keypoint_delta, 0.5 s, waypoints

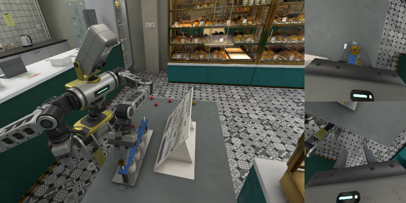R -338 486 387, 0 100 0, 36 0 -93, 49. L -158 534 411, -12 88 -47, -97 0 24, 29. Base. Camera 1529, -3 52 85, 100 6 0

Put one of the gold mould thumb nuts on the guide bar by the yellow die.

R500500500 L500522500514500496486500504 B500500500
